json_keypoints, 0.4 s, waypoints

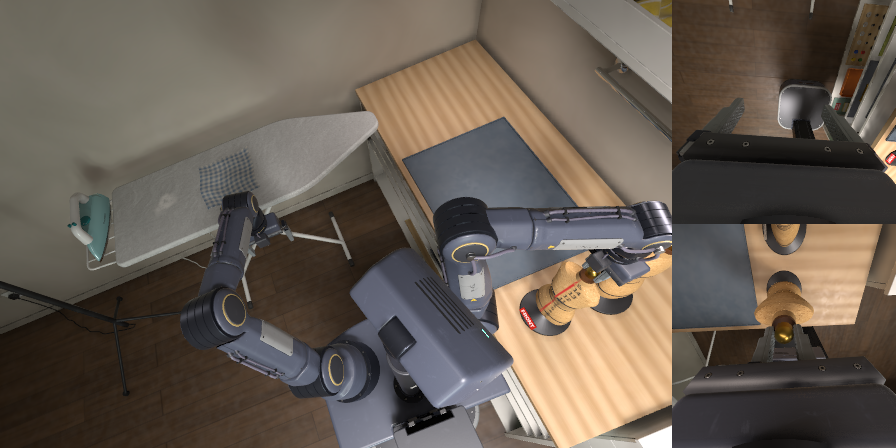R 30 -469 372, 0 0 -100, -100 -5 0, 26. L 443 222 301, 0 0 -100, 0 -100 0, 110. Base. Camera -107 17 1260, 48 1 -87, -32 -93 -19
{"right": {"points": [30.2, -469.4, 492.0, 53.5, -468.2, 372.0, 7.1, -470.6, 372.0]}, "left": {"points": [443.0, 221.6, 421.1, 442.8, 156.7, 301.0, 442.8, 286.7, 301.1]}, "base": [0.0, 0.0, 0.000]}

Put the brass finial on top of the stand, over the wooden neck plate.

{"right": {"points": [30.5, -469.3, 492.0, 61.1, -467.7, 372.0, -0.2, -470.9, 372.0]}, "left": {"points": [442.5, 221.3, 421.3, 442.4, 156.4, 301.3, 442.4, 286.4, 301.3]}, "base": [-0.1, 0.0, 0.000]}
